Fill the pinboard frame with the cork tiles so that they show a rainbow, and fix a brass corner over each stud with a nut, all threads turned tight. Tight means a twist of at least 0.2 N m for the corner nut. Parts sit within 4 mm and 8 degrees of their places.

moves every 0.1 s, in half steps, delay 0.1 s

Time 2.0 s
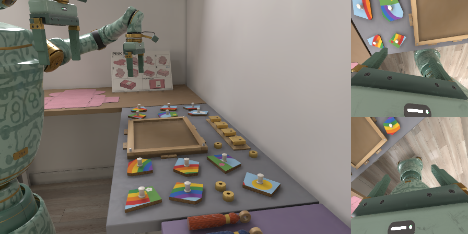C517 R428513414501600500478500403110e398471350 L455538530500600501477501403110e404502578

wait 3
Re500496500 Le498492501
Re498492499 Le496484501
R498502499e499488498 L498500499e494480500
Re499488498 L498502499e493480502
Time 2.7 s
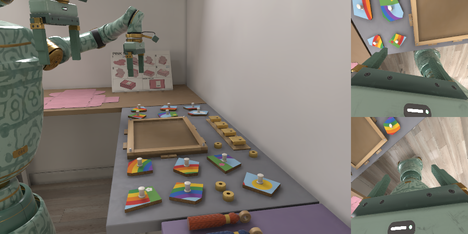C517 R428513414500600500478500403110e397469349 L455538530500600501477501403110e404499578

Re499486498 Le493474502
Re498486499 Le493472502
Re496482499 Le491466502
Re496480499 Le494464500
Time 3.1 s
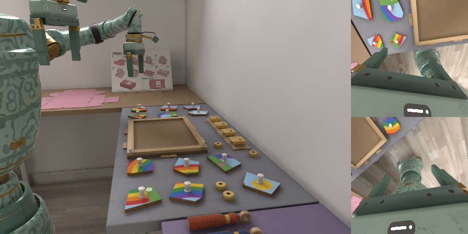C517 R428514414500600500478500403110e397466349 L455538530500600501477501403110e402493578

Re496478499 Le494460500
Re496478499 Le494460500
Re496478499 Le494458498
Re496478501 Le496458499
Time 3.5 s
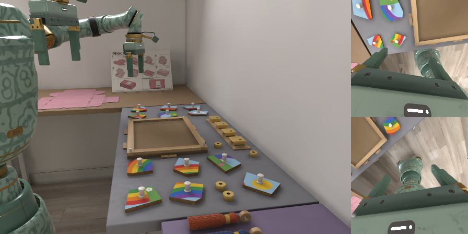C517 R428514414500600500478500403110e396461349 L455538531500600501477501403110e401485578

R498500499e498480501 Le497462497
Re498482501 Le499464498
Re498482501 Le499464498
Re498482501 Le501466498
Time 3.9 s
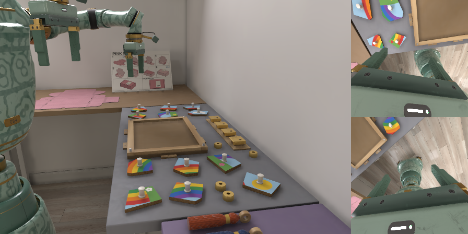C517 R428514414500600500478500403110e395457349 L455538531500600501477501403110e401477578

Re498480501 Le501464496
Re498478501 L498498499e502460494
R498498501e497478503 Le504458495
Re498478501 L500496500e504460495
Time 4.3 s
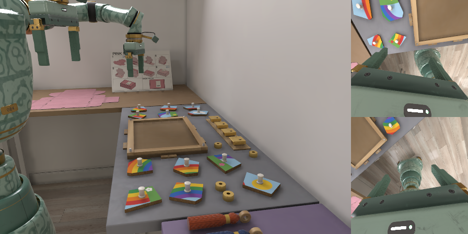C517 R427513414500600500478500403110e395453350 L455538530500600501477501403110e402468577

Re498484501 Le504470495
Re498488501 Le503476497
Re500492500 Le501484498
L501496498
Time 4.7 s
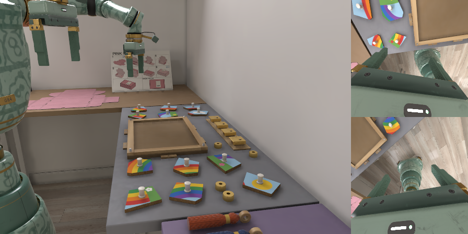C517 R427514414500600500478500403110e395451350 L455538531500600501477501403110e402464576

R498496499
hold
hold
hold
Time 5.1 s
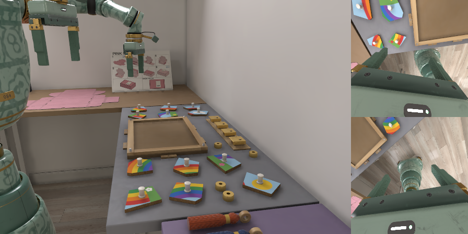C517 R427513414500600500478500403110e395450350 L455538530500600501477501403110e402463575

hold
hold
B501500501
B504501503
B507502506
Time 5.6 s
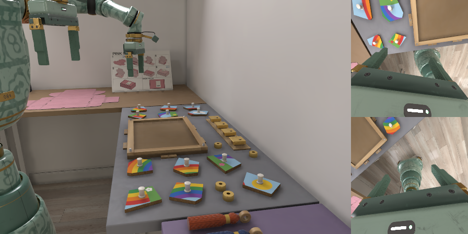C517 R428513415501600500478500402110e396450350 L455537531500600501477501403110e403463576

B510503509
B513504512
B516505514
B518505516
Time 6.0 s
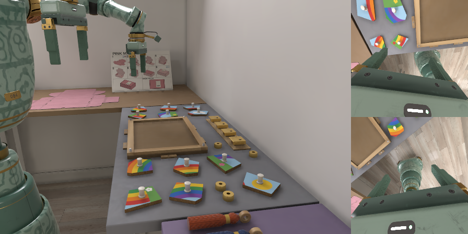C517 R435513418501600500481500402110e404450353 L458537535500600501480501402110e404463578

B520506518
B523507520
B525507521
B526508523
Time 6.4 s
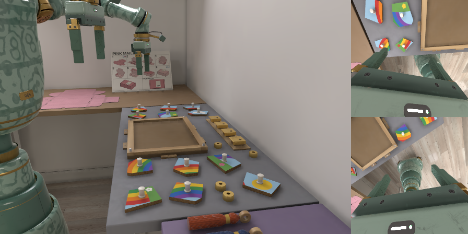C517 R446513425501600500487500401110e419450358 L463538543500600501486501401110e407463583

B527508524
B528509525
B529509526
B530509527
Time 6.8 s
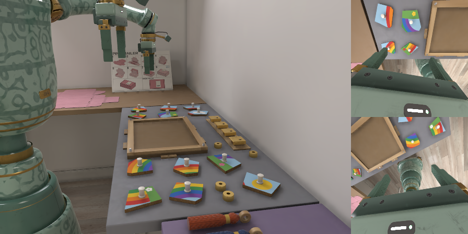C517 R460513434501600500494500400110e438450365 L469537553500600501493501400110e409463589

B530509526
B530509526
B529509526
B528509526
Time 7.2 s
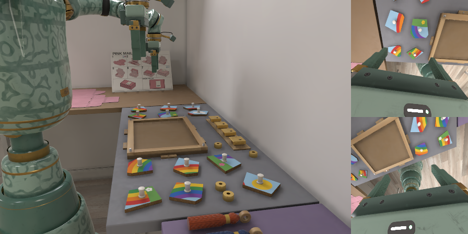C517 R474513445500600500501500400110e458450375 L474538564500600501500501400110e412463595

B528508524
B527508523
B525507522
B523507520
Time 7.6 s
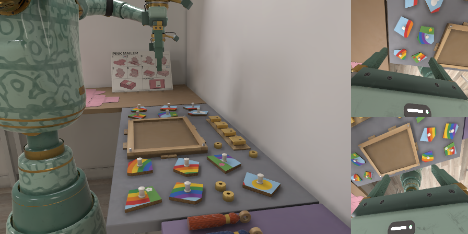C517 R487513455500600500508500400110e475450384 L478538574500600501507501400110e413463601

B521506518
B518506516
B516505515
B513504512
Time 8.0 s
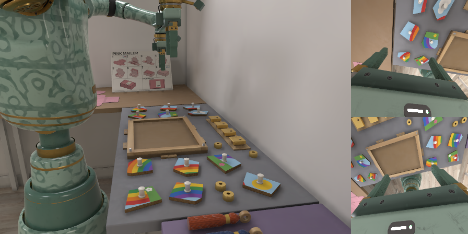C517 R494513463500600500513500401110e486450392 L480538582500600501512501401110e414463606

B511503509
B508502507
B505501505
hold
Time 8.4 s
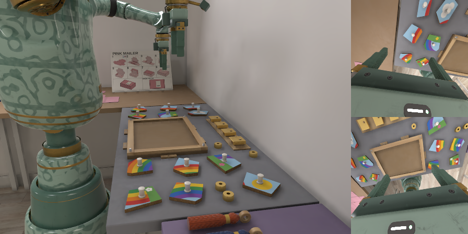C517 R498513467500600500515500401110e491450395 L481538585500600501514501401110e415463607

hold
R498498499500500500460 L497498498500500500460
R497500500502502501460 L496496492500500500460
R495500504505504504460 L492490481500500500460
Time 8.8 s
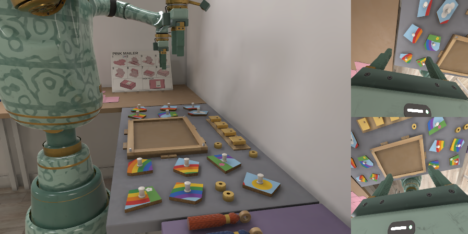C517 R498513467500600500515500401070e491450395 L480537584500600501514501401070e415463607

R484500511510512510466 L480484457500498500466e492510504
R472500516518522519500 L469480435e492514504
R460496525528536532500 L464486429
R455488531535548543500 L469492435497498500500
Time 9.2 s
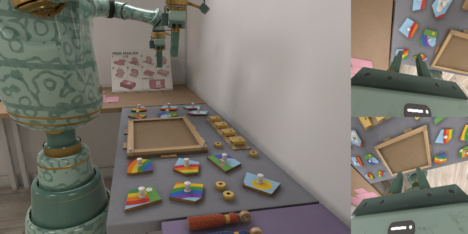C517 R493513471488598514499514401036e492457391 L475534573500600501515501401036e413464608

R455476531541560552500 L480496457
R464466530541568558500 L492498478
R477454523541574565500
R493446515539578571500
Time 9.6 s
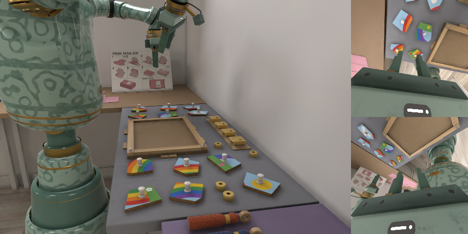C517 R485507477467580551447529420036e489473378 L473534567500600500516500401036e414464608

R513438505538580575500e451564423
R530434498538582578500e444552426 L497500500
R548434484536582581500
R563440471534582583500
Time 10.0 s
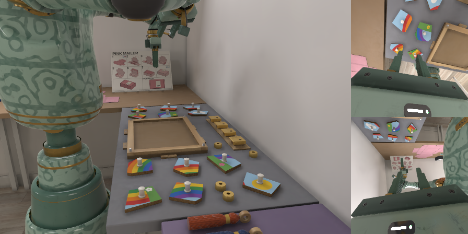C517 R491494476473544586405500470036e478484363 L472534567500600499516499401036e414463608

R580446456535580585500
R587454444535580585500
R591464432535578585500
R591474426534574583500
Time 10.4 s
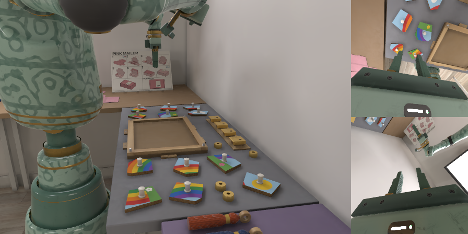C517 R508484465510515598419444517036e464486350 L472534567500600499516499401036e414463608

R580488433533562574500
R570496443529552563500
R561502451525544555500
R550504458523538548500
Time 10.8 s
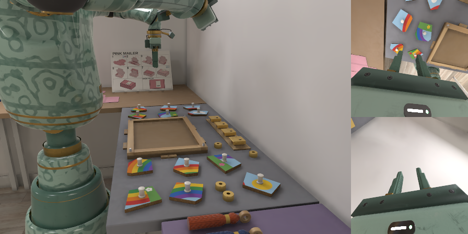C517 R523483453542507590463410525036e457478345 L472534567500600500516500401036e414463608

R541508464521534544500
R538510464521532542500
R542520459522536547500e499452502 Le498500499
R549534450528544562500
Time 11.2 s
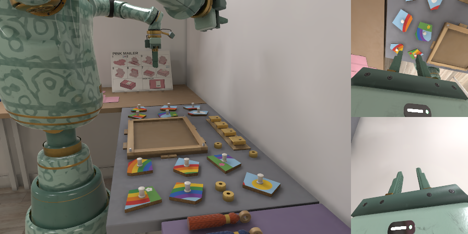C517 R532485446560510579499401513036e457466344 L472534567500600500516500401036e414464608

R548546441533552571500
R541558438535556575500e502478504
R528568438532556576500e500498500
R512576439529556576500e502508501
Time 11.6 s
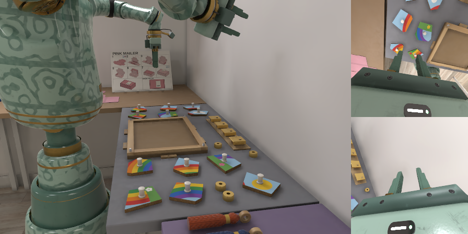C517 R540494435575526561543411485036e457461345 L472534567500600500516500401036e414464608

R496578441528558575500e502506501
R479580443526558574500e501510498
R466580446523558571500
R452580447519558570500
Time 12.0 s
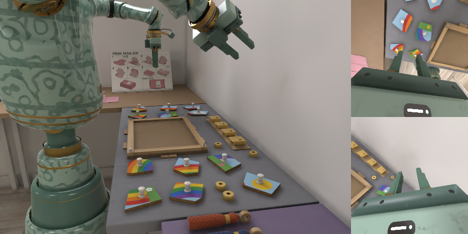C517 R539510423573557538567448447036e457463344 L472534567500600500516500401036e414464608

R440574450514558567500
R427568453510556566500e502502501
R419558457505554565500
R412550460501552564500
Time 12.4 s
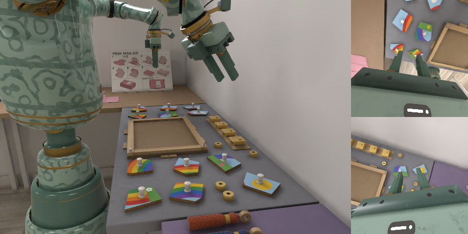C517 R526525412550584519555485418036e457464344 L472534567500600500516500401036e414464608

R407538463497548559500
R407528466493544555500e503502500
R415518472490538548500
R433510478490528538500
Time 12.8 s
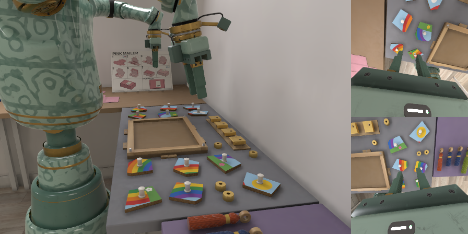C517 R505533404513599504525500403036e457464344 L472534567500600500516500401036e414464608

R453502486495518526500
R473500492496510515500
R488500496497506508500
hold
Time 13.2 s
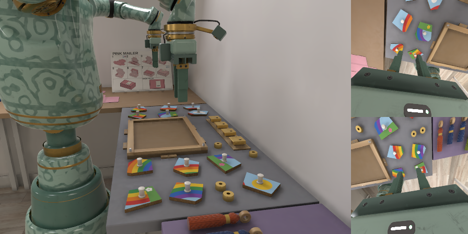C517 R499534402500600500516500401036e457463345 L472534567500600500516500401036e414464608

hold
E499500
E486506
E458517
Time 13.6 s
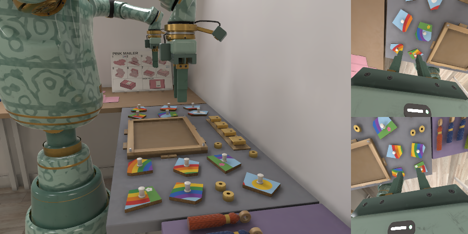C517 R499534402500600500516500401036e457463345 L472534567500600500516500401036e414464608

R499500502 E426529
E404538
E402539
E422531
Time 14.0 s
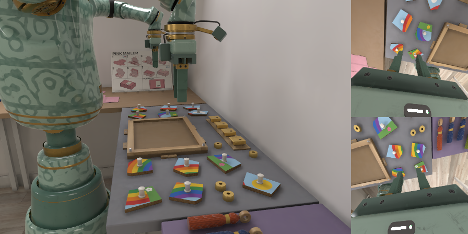C517 R499534402500600500516500401036e457463345 L472534567500600500516500401036e414464608

hold
hold
hold
hold
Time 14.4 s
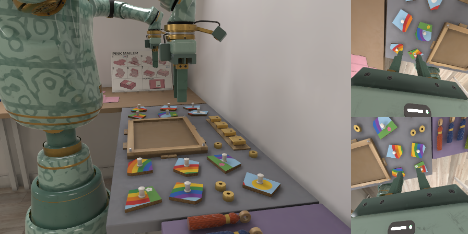C517 R499534402500600500516500401036e457463345 L472534567500600500516500401036e414464608

hold
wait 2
L504504499
L513510496502496500500
L535526493502490500500
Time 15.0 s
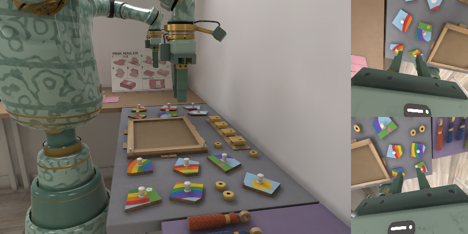C517 R499534402500600500516500401036e457463345 L474535567500600500517500401036e416464607

L556544488500482500500
L579564484500476500500
L594576482500470500500
L602582481500468498500
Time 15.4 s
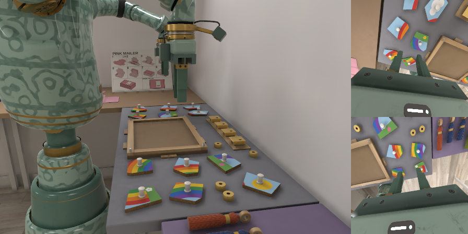C517 R499534402500600499516499401036e457463345 L489547564499600501533501405036e433465601

L604582480498468498500
L604584480498468498500
L602582479500468498500
L594576480500470498500
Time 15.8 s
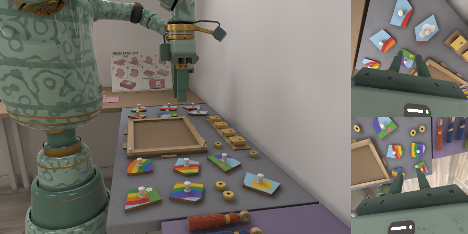C517 R499534402500600499516499401036e457463345 L510565561498600500553501415036e453475588

L581568484501474496500
L558556489501480496500
L533542493500488498500
L514526498
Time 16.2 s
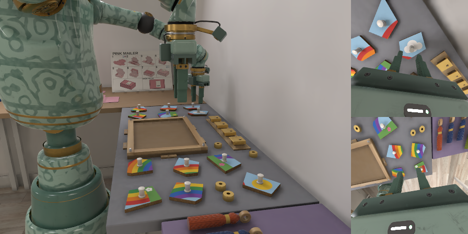C517 R499534402500600500516500401036e457463345 L522577558499600500565501424036e463486575

L506514501
hold
hold
hold
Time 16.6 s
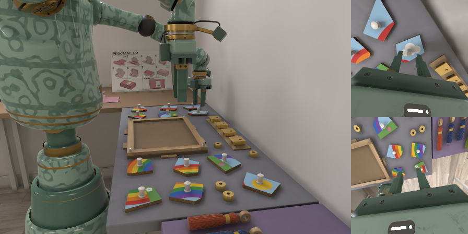C517 R499534402500600500516500401036e457463345 L523579558499600500565501424036e463487574

hold
hold
hold
L498498500
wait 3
L498500502
L498502502
L498508502
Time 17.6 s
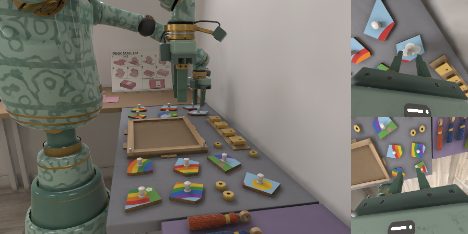C517 R499534402500600500516500401036e457463345 L523579558500600500565501424036e463487574

L498514500
L498520500
L498520500
L498518500
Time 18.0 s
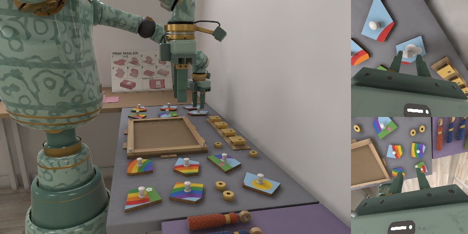C517 R499534402500600500516500401036e457463345 L523582558499600500565501424036e463490573

L498516500
L500512500
L500506500500500498464
hold
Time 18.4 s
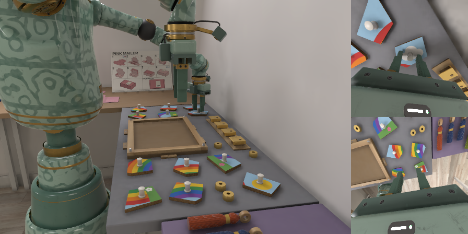C517 R499534402500600500516500401036e457463345 L523585558500600500565500424022e463492572

hold
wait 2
R496504497500502500500 L500494500
R491514495500506500500 L500488500e504486501
R478536484500514500500 L497470493500502500500
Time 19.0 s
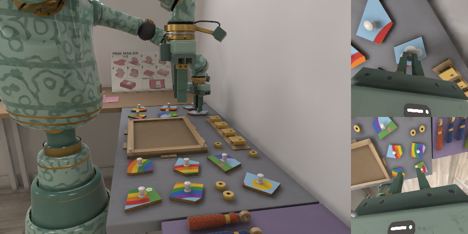C517 R499535402500600500515500401036e457463344 L523585558500600500565500424014e463490572

R465560474500524500500e467536479 L497454483500506500500
R451584462500534500500e455548475 L489446456500514502500
R442598457500540500500e447546474 L485446425500524502500
R438606454500542498500e447540478 L479460398500536500500
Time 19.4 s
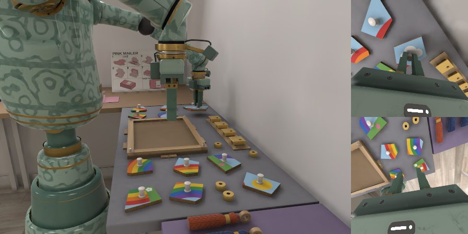C517 R491549396499600500495500400036e449472340 L521576552500600500559500420014e464482574

R440604454500542498500e454530483 L476478379500542500500
R448592460500536500500e467520489 L473492370500544502500
R458578469500528500500e483516495 L474496368500544502500
R472558482500518500500e494514499 L472500368500546500500
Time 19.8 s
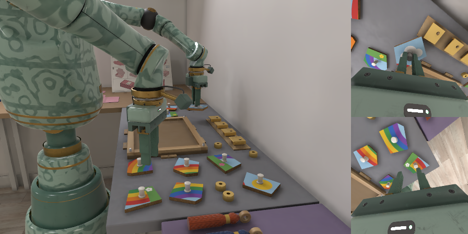C517 R481568388500600500470500405036e443476338 L518572530500600501537501407014e468480568

R485540490500510500500 L472500368498546500500
R494520497 L474498368498546500500
R500508500 L474500368498544500500
R500500500 L474500368500544500500
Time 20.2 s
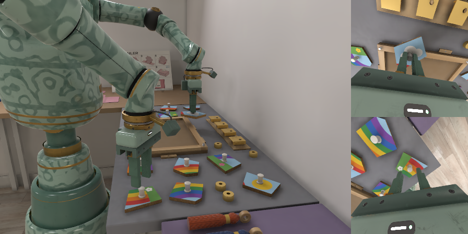C517 R477577385500600500462500408036e443479338 L512572500500600500500500400014e475482548

L474500368500544500500
L475500375498544500500
L477504385498540500500
L481514412498530498500
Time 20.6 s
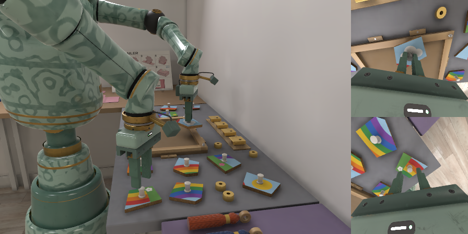C517 R477577385500600500462500408036e443479338 L507572476499600501473500404014e476486533

L487524439500520498500
L494526471500510500500
L498520490
L500510500
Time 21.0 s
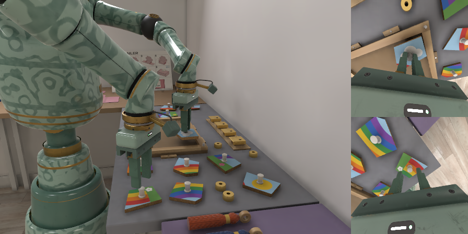C517 R477577385500600500462500408036e443479338 L504577462499600501457500410014e474492520

hold
hold
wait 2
R500502500 L500500500500502500500
R498504500 L500502500
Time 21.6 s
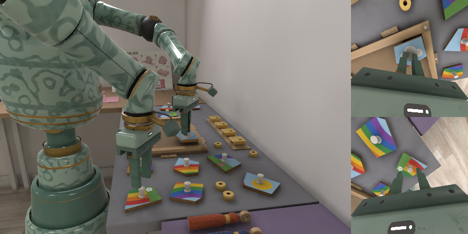C517 R477577385500600500462500408036e443479338 L504577462500600501457500410014e474492519

R498510500 L500504498
R498516500 L500508500498502498500
R500520500 L500510500
R500522498 L500510500
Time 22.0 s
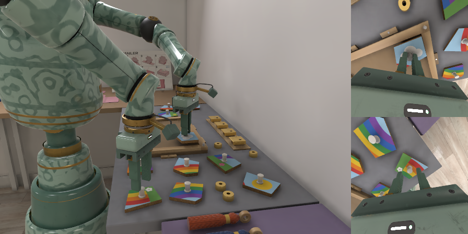C517 R477580385499600500462500408036e445480339 L505579462500600500456500410014e473493519

R500520500500500498500 L500510500e499502492
R498518500 L500510500
R498512500 L500510500
R500506500 L500510500
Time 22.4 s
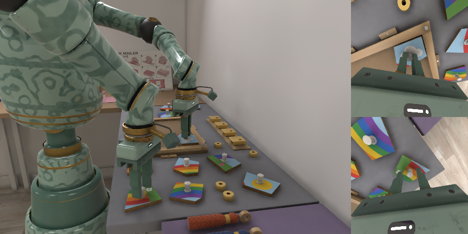C517 R477584385500600501462501408036e447481340 L505581461500600500456500410014e473494518

R500502500 L502506500
R500500500500500500464 L502502500500500500522
hold
hold
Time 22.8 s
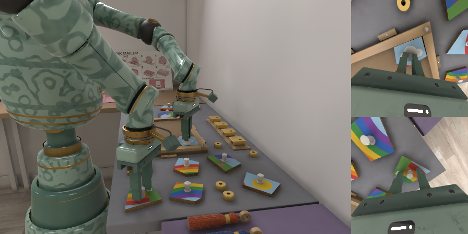C517 R477585385500600501462501408016e447481340 L505582461500600500456500410031e472495518

hold
hold
R498494502 L500494500
R498488502 L500486500
R499472506500496500500 L499474506500498500500
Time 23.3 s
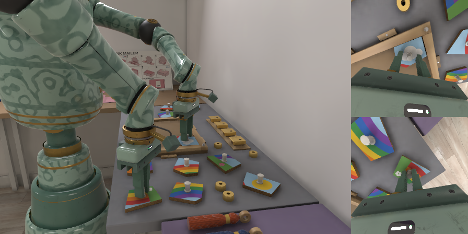C517 R477584385500600501462501408014e446481339 L505582461500600500456500410036e473494518

R497456518500488500500 L499466518500494500500
R495444546500472500500 L503468545500488500500
R493446574500454500500 L507478574500480502500
R490460604500434500500e572506533 L512490605500472502500
